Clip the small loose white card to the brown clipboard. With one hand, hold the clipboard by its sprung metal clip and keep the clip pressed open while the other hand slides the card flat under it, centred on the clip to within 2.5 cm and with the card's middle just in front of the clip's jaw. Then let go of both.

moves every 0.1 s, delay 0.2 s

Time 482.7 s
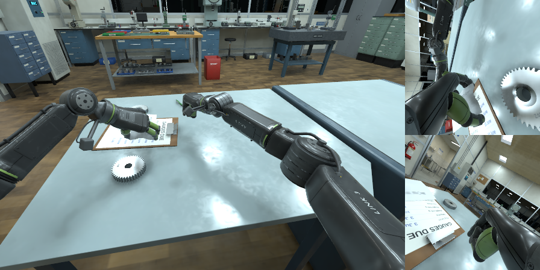C535 R481588416465584542454446570000t521544581i517548624m506543575r490540566l478539560e555567319 L447590384495581558400501491068t515495624i524411625m506414625r490459564l478461559e401570289

L492514535509500501500
L495514523505500501500
L498514514
L500516509
L500514505
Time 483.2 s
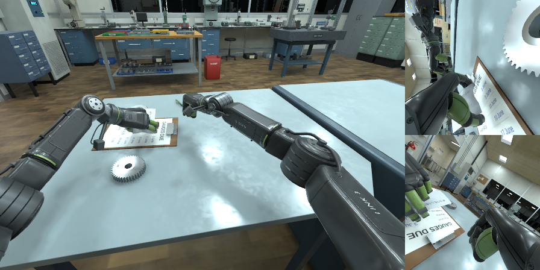C535 R481588416465584542454446570000t521544581i517548624m506543575r490540566l478539560e555567319 L442598401495574567400501492068t515495624i524411625m506414625r490459564l478461559e413571295

L500507502
hold
hold
hold
hold
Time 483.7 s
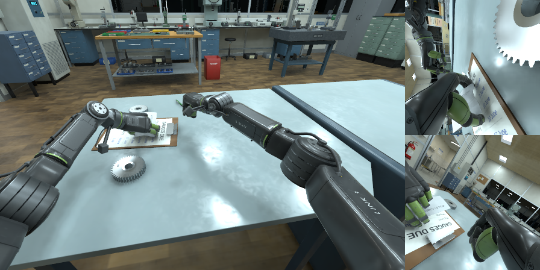C535 R481588416465584542454446570000t521544581i517548624m506543575r490540566l478539560e555567319 L442603403495573568400501492068t515495624i524411625m506414625r490459564l478461559e419570297

L501498498
hold
L500498498
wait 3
Lt500499500
Lt500499500i500501500
Lt500502500i500498500m500498500
Lt500504500i500495500m500495500
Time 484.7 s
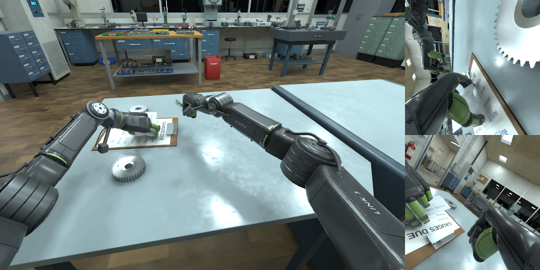C535 R481588416465584542454446570000t521544581i517548624m506543575r490540566l478539560e555567319 L442603403495573568400500492068t515495624i524411625m506414625r490459564l478461559e419570297

Lt500510500i500490500m500488500
Lt500512500m500487500r500500501
Lt500508500i500493500
Li500497500l501500501
Lt500499500i500499500
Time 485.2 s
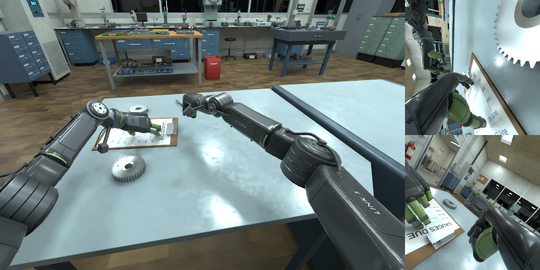C535 R481588416465584542454446570000t521544581i517548624m506543575r490540566l478539560e555567319 L442603403495573568400500492088t515505624i524402625m506403626r490459565l478461559e419570297

Lr500501501
hold
hold
L500495499501499499500
L499487501501497496500
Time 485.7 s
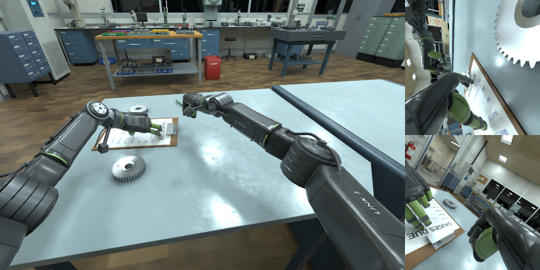C535 R481588416465584542454446570000t521544581i517548624m506543575r490540566l478539560e555567319 L442603403495573568400500492093t515507624i524399625m506399625r490460566l479461560e419570297

L496483504500492491500
L494485508500487485500
L492489510500483480500
L492491511501482478500
R495502497499500499500 L491491511501481478500
